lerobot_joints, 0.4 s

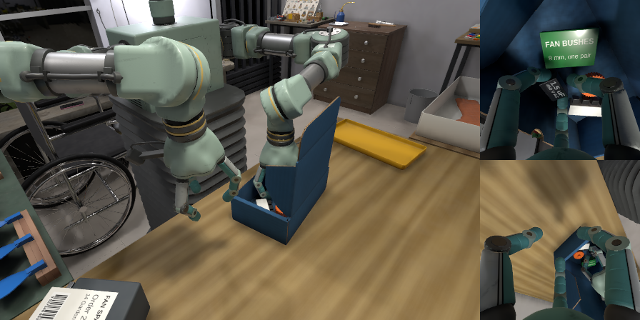R joints 117 48 -112 102 -96 98 89, 474 -247 145, -6 13 -99, -34 93 14, 58, tips 0 -37 146, 32 18 147, -32 19 146. L joints 93 9 -100 93 -117 97 53, 469 -27 20, 0 0 -100, 100 -2 0, 32, tips 0 20 143, 24 -9 145, -26 -10 145. Torso joints 264. Base. Camera 806 -463 485, -61 56 -56, 70 71 -5
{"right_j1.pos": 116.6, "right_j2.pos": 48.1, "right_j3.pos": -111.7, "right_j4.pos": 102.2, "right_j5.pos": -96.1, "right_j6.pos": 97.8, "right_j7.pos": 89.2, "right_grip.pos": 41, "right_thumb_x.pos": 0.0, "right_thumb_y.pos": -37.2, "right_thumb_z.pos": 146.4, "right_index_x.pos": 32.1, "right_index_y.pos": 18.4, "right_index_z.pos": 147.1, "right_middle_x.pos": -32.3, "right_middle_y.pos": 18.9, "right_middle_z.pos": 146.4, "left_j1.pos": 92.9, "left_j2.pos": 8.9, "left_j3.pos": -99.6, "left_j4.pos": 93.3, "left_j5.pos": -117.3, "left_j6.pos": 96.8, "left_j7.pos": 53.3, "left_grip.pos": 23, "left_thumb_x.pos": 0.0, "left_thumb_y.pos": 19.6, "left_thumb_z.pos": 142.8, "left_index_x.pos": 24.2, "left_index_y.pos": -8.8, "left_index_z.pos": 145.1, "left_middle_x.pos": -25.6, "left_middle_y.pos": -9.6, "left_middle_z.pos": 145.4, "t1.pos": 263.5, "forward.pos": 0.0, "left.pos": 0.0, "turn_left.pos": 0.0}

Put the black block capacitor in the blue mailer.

{"right_j1.pos": 116.6, "right_j2.pos": 48.1, "right_j3.pos": -111.7, "right_j4.pos": 102.2, "right_j5.pos": -96.1, "right_j6.pos": 97.8, "right_j7.pos": 89.2, "right_grip.pos": 41, "right_thumb_x.pos": 0.0, "right_thumb_y.pos": -37.2, "right_thumb_z.pos": 146.3, "right_index_x.pos": 31.7, "right_index_y.pos": 18.3, "right_index_z.pos": 147.1, "right_middle_x.pos": -32.3, "right_middle_y.pos": 19.0, "right_middle_z.pos": 146.3, "left_j1.pos": 92.9, "left_j2.pos": 9.1, "left_j3.pos": -99.6, "left_j4.pos": 93.5, "left_j5.pos": -117.4, "left_j6.pos": 96.8, "left_j7.pos": 53.3, "left_grip.pos": 13, "left_thumb_x.pos": 0.0, "left_thumb_y.pos": 19.8, "left_thumb_z.pos": 142.5, "left_index_x.pos": 12.2, "left_index_y.pos": -5.8, "left_index_z.pos": 141.1, "left_middle_x.pos": -13.6, "left_middle_y.pos": -6.6, "left_middle_z.pos": 141.4, "t1.pos": 263.5, "forward.pos": 0.0, "left.pos": 0.0, "turn_left.pos": 0.0}
